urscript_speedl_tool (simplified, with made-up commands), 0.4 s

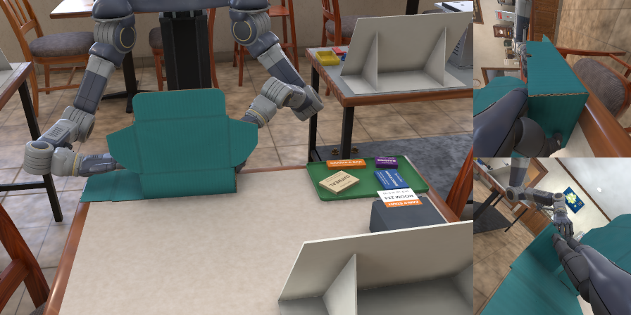R -296 674 1050, 58 82 -1, 81 -56 18, 29, tips 55 104 74, 27 143 97, 4 153 102, -18 145 97, -40 122 85. L -36 638 1057, -5 70 -71, 100 9 2, 21, tips 15 -32 122, 21 -69 125, 4 -69 124, -12 -68 121, -28 -70 109. Base. Camera 1428, -2 50 87, 100 4 0

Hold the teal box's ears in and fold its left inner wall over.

right: speedl(in_tool([0.000, 0.000, 0.000, 0.00, 0.00, 0.00]), a=5)
right: rq_move(184)
right: set_thumb([0.000, 0.000, 0.000])
right: set_index([0.002, 0.005, -0.002])
right: set_middle([0.000, 0.000, 0.000])
right: set_ring([0.000, 0.000, 0.000])
right: set_little([0.000, 0.000, 0.000])
left: speedl(in_tool([-0.004, 0.005, -0.008, 0.26, -0.01, 0.01]), a=5)
left: rq_move(245)
left: set_thumb([0.002, -0.013, -0.004])
left: set_index([-0.002, 0.014, -0.004])
left: set_middle([0.000, 0.007, -0.001])
left: set_ring([0.000, 0.000, 0.000])
left: set_little([0.000, 0.000, 0.000])
set_base([0.000, 0.000, 0.000])
